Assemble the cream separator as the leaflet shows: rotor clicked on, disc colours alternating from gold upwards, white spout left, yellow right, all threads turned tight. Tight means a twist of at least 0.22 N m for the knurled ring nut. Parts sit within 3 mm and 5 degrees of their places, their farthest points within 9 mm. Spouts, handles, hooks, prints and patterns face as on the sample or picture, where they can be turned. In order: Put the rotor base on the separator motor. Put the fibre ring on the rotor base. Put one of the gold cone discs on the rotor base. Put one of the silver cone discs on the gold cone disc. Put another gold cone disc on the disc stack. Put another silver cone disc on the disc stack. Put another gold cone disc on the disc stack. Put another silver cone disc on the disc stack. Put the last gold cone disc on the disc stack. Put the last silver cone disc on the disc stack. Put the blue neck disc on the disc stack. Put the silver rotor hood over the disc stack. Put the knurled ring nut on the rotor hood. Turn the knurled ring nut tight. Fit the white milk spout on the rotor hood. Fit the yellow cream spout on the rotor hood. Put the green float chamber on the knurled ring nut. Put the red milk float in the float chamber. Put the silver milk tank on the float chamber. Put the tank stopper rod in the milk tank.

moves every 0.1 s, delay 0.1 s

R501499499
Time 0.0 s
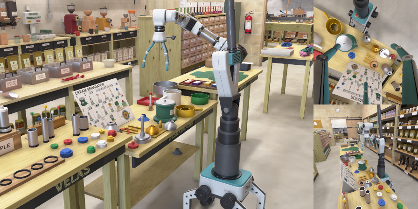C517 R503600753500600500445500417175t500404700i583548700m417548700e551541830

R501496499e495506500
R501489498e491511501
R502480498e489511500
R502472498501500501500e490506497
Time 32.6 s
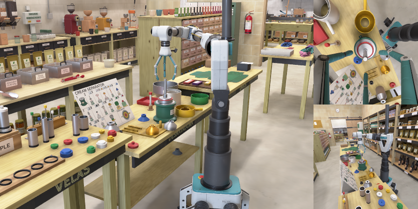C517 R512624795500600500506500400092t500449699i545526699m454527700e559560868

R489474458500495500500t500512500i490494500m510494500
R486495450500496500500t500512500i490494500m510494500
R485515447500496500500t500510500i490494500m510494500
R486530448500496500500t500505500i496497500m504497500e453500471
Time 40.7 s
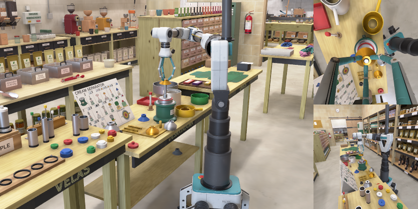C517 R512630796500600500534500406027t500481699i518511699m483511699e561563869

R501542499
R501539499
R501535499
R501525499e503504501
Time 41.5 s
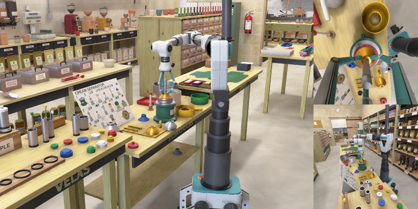C517 R512652796500600500534500406027t500481699i518511699m483510699e561569869

hold
Rt500503499i496497499m504498499
R501498499t500501500i499500500m500500501
R501491499t500499500i501501500m499500500
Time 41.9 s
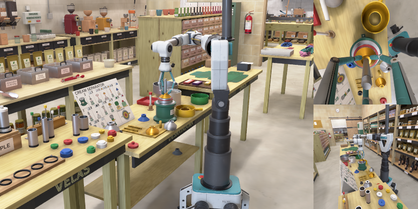C517 R512652796500600500534500406028t500480699i518511699m482510699e561570870

R501480499t500498500i502501500m498501500
R500463498500499501500t500497500i502501500
R501447498t500496500i503501500m497502500
R501436497500498502500t500493500i505503500m495503500
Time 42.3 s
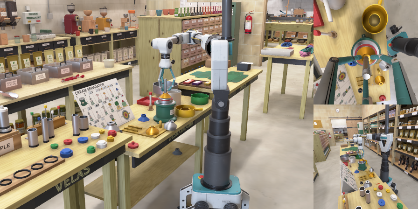C517 R512641796500600500534500406034t500477699i520513699m480511699e562567870

R502432495t500494500i505502500m495503500e504479500
R504433488501498502500
R505438480501498502500
R508455466501498502500
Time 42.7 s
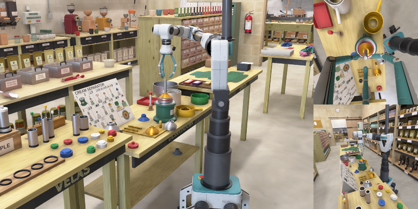C517 R513621794497600500536501407045t500471699i525515699m475514699e561561869

R510475456501498502500
R512502450501497502500e461487481
R512525449e459493479
R511544454500497502500e462502480
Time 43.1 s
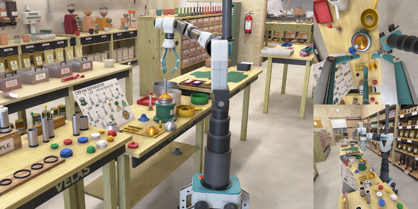C517 R516614780494600501539503408045t500471699i525515699m475514699e549553863

R510554459
R509559465499498502500
R509561469500498502500
R508563472500497502500
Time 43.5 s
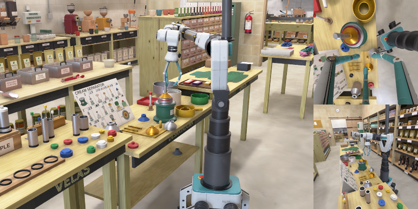C517 R519633766493600502541504409045t500471699i525515699m475514699e533555854

R508563473500497502500
R507564473500498503500e469537475
R507563474500498503500e471537471
R507562474500498503500e474539470
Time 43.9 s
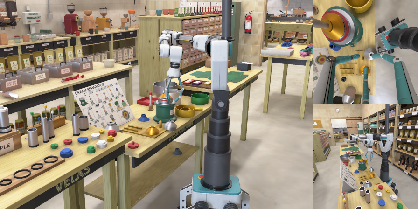C517 R521656758490599502543506410045t500471699i525515699m475514699e520567844

R507558476500497502500e480541472
R505547483500498502500e488533480
R504533490500498502500
R502518496
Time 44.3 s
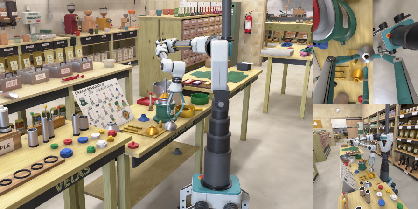C517 R523676750487599502546508411045t500471699i525515699m475514699e511582831

hold
hold
R501499499
hold
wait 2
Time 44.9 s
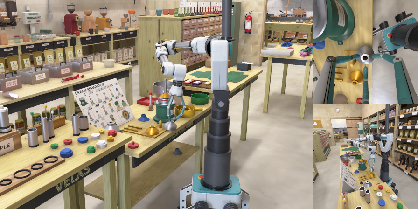C517 R523678750487599502546508412045t500471699i525515699m475514699e511583831

R499509499t500501500i499499500m501499500
R497518500499500501500t500505499i493496499m507496499
R497519500t500502500i498499500m502499500
R498513500t500502500i497498500m503499500
R499505500499500500500t500499501i502501501m498501501
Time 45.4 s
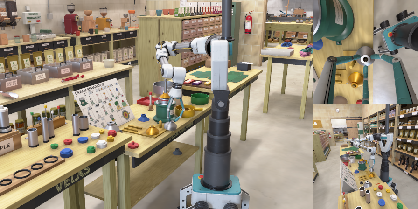C517 R522683750486599501546507412037t500474699i521512699m479512699e511586832

hold
hold
R501499499
hold
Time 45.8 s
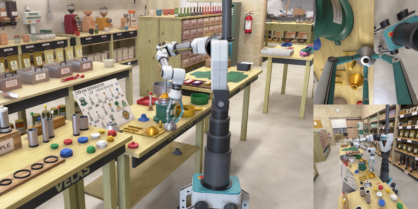C517 R521684750486599500546506411040t500473700i523513700m477513700e512587833

Rt500503500i497498500m503498500
Rt500506500i495497500m505497500
hold
Rt500501500i499500500m501500500
Rt500504499i494497498m506497498
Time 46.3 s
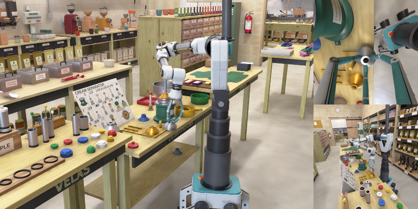C517 R521684750486599500546506411030t500478700i519511700m481511700e512587833

Rt500507498i490495497m510495497
Rt500506498i492495497m508496497
Ri492495498m508496498
hold
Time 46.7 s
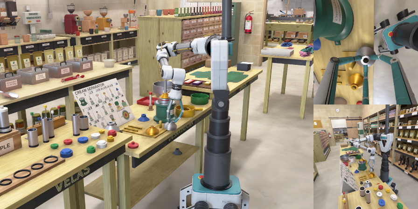C517 R521684750486599500546506411027t500480699i518510699m483510699e512587833

Rt500505499
hold
Ri491495497
R501498499t500506498m508496497
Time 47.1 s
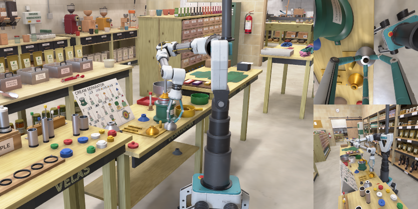C517 R521684750486599500546506411027t500480699i518510700m483510699e512587833

R502492499i490495497m509496497e500493502
R503482499e500488503
R502465499e500477505
R501450501e503467509
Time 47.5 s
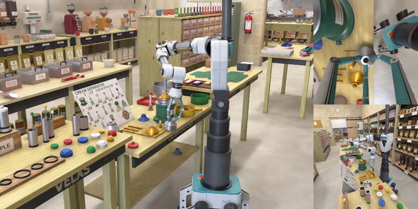C517 R522681750486599500546506411027t500480699i518510700m483510699e512585833

R499439507e510460517
R498435513500500499500e519456527
R497435520500500498500e529457535
R495436524500500497500e537460539
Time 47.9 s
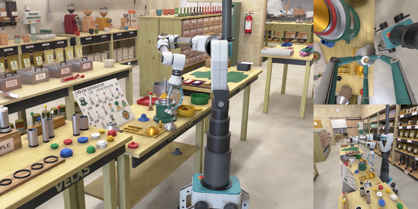C517 R521661753487599500546506411027t500480699i518510700m483510699e514573837

R495437527500500496500e543465539
R495437528501500496500
R494438529501500496500
R494440532501500497500
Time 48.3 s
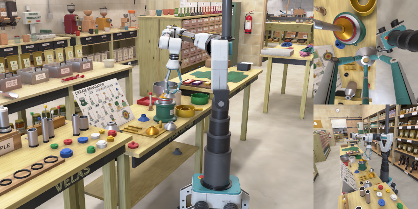C517 R519636764491600500546504411027t500480699i518510700m483510699e530557852

R492443536500500497500
R492449541500500497500
R490461548500500497500
R490477553501500497500
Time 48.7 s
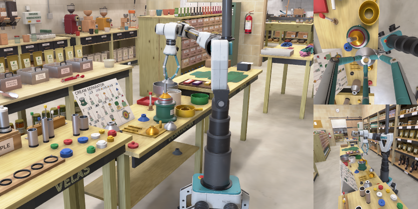C517 R516620776494600500546502411027t500480699i518510700m483510699e542554860

R490498552501500497500
R492516544501500497500
R495524528501500497500
R497523514
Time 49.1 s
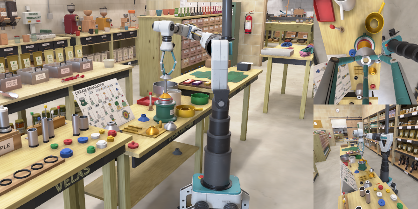C517 R513620794498600499547500412027t500480699i518510700m483510699e558559868

R499515503501500499500
R500507499
hold
Rt500505499
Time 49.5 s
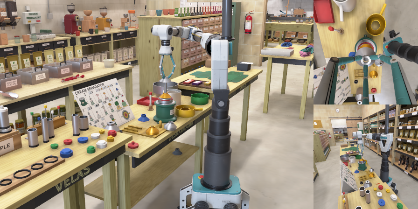C517 R512625796500600500547500411027t500480699i518510700m483510699e561562869

hold
hold
hold
R501500498
R501502498
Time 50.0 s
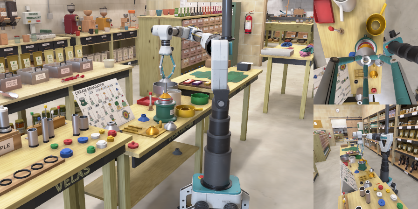C517 R512625796500600500547500411027t500480699i518510700m483510699e561562869

R501508498
R501514498
R501524498
R501532499e506508503
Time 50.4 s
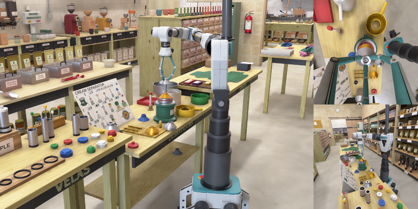C517 R512629796500600500547500412027t500480699i518510700m483510699e561563869

R501538499e507509503
R501539499
R501537499
R501533499
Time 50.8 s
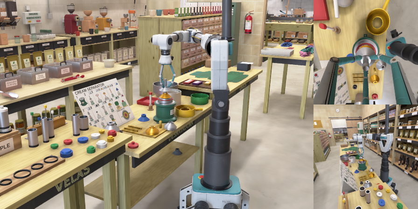C517 R512642796500600500547500411027t500480699i518510700m483510699e561566869

R501524499
R501514498
hold
R501501498
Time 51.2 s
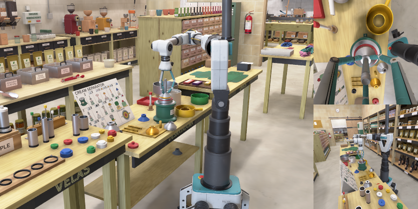C517 R512650796500600500547500411027t500480699i518510699m483509699e560569869

hold
hold
Rt500503500i495498499m505499499
R501499499t500499500i500500501m500500501
R501492499i501500500m499500500
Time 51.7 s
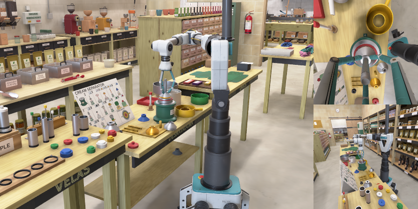C517 R512650796500600500547500411028t500479699i518510699m483509699e560569869

R501482499t500498500i501501500m499501500
R501465498i502501499m498501499
R501449498500500500500t500497500i502502500m498502500
R500438497t500494500i506504500m494504500
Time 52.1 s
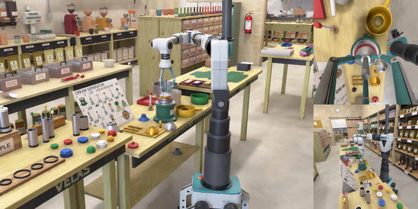C517 R512643796500600500546500411032t500477699i520511699m481511699e561566869

R500433496e501478498
R498434490t500496500m496503500e492475495
R496437482m498501500e482475491
R492452470e469477485
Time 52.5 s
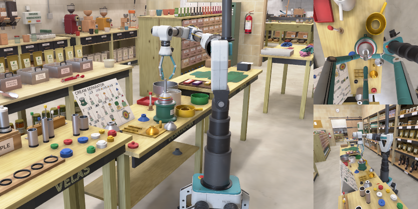C517 R512623795499600500546500411044t500471699i525514700m476514699e560560868

R488470459e459479479
R486495451e453485474
R485516446e451493472
R485533447e453502472
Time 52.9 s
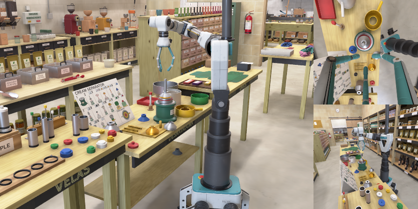C517 R508611783500600500547500411046t500471699i525515700m475514699e545552861

R486542450
R487547454
R488550456
R489552457
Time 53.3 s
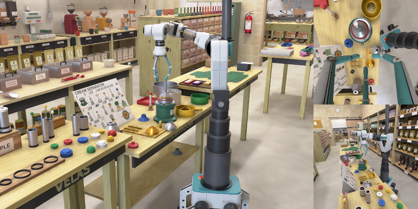C517 R503624765500600501546500411046t500471699i525515700m475514699e528553849

R489553459
R489553460
R489553461e471526466
R489554461e473526465
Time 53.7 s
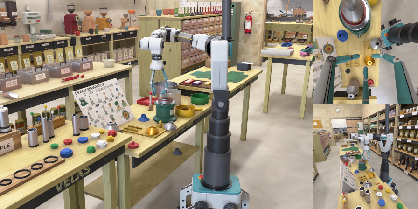C517 R499643751501600501546500411046t500471699i525515700m475514699e514562837

R490554460
R490555460
R490554462
R491555468
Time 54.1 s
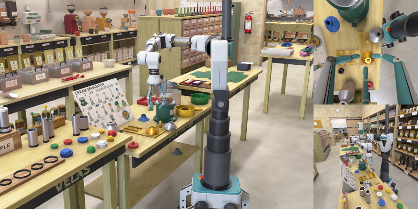C517 R495662738501600501546500411046t500471699i525515700m475514699e505571823

R494554476
R497545487
R499532494
R500517498
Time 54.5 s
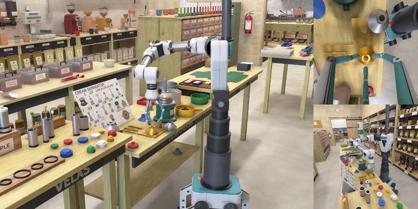C517 R492681728501600500546500411046t500471699i525515700m475514699e501583813

hold
hold
hold
hold
hold
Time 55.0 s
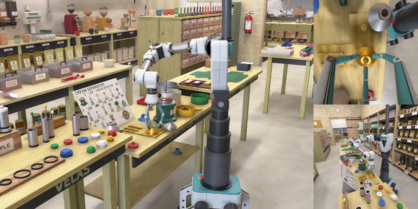C517 R492685728500600500547500411046t500471699i525515700m475514699e501586812

hold
Rt500505500i495497500m505497500
Rt500511500i491495500m509495500
R501500499t500504499i495497499m505497499
Rt500501500i499500500m501500500
Rt500499500i499500500m503499500
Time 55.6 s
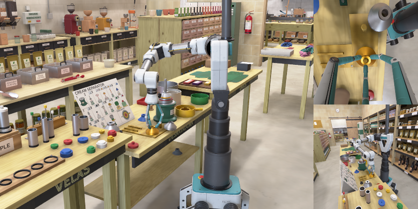C517 R492685728500600500546500411030t500479699i519511699m481511699e501586812

Rt500505500i495497499m505497499
Rt500508498i490494497m509494497
Rt500506499i492495498m507496498
hold
Ri493496498
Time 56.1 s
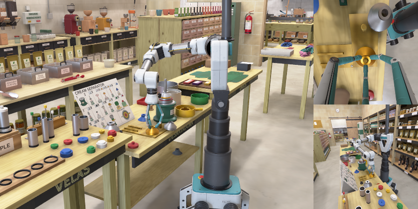C517 R492685728500600500546500411028t500479699i518510699m482510699e501586812

Rm507496498
Rt500506498i492496497m508496497
Rt500505498i493496498m507496498
Ri492496498m508496498
R501495499t500505499
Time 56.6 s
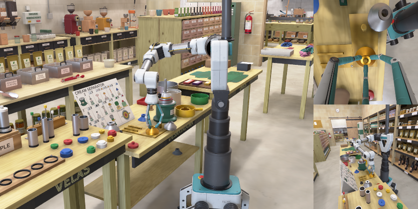C517 R492685728500600500546500411028t500479699i518510699m483510699e501586812

R501487499e499490501
R501472500
R501455501
R503443508
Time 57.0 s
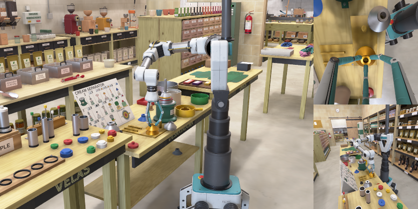C517 R492680728500600500546500411028t500480699i518510699m483510699e501583813

R506438518
R511440529
R514443538
R515446542e528469545
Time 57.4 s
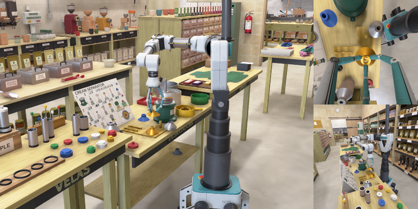C517 R495657737500600500546500411028t500480699i518510699m483510699e505569824

R515447544e533470547
R515448544e536471544
R515448545e539477543
R515449545e543480542
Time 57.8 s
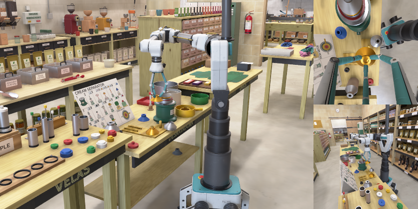C517 R499641751499600499546500411028t500480699i518510699m483510699e514561836

R516451547i491497497m508496497
R516453548
R517456550
R518463554
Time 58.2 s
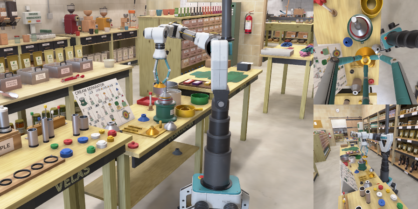C517 R504625768499600499547500411028t500480699i517511699m483510699e529555851

R519472558
R519489556
R517507550
R513520536
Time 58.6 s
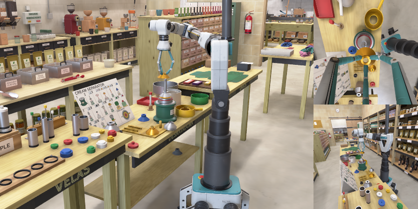C517 R510617788499600499547500411028t500480699i517511699m483510699e550556864

R508525521
R504520508
R501511501
hold
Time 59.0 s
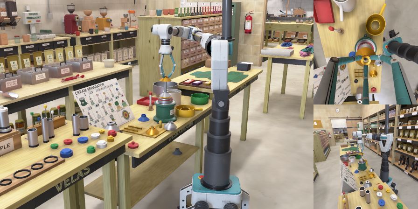C517 R513625796500600500547500411028t500480699i517511699m483510699e561562869

hold
hold
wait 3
R501500499
R500502499
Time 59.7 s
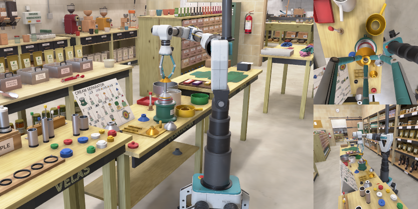C517 R513625796500600500547500411028t500480699i517511699m483510699e561562869

R501507499
R501513498e506502501
R501522498
R501529498
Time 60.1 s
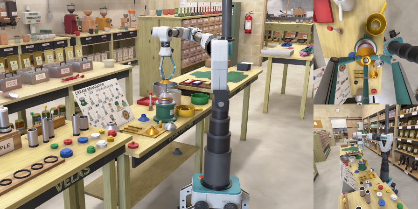C517 R512630796500600500547500411028t500480699i517511699m483510699e561562869

R501535499
R501537499
R501535499
R501530499
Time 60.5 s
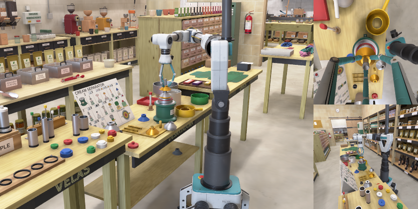C517 R512641796500600500547500411028t500480699i517511699m483510699e561566869

R501521499
R501512499
R501505498
hold
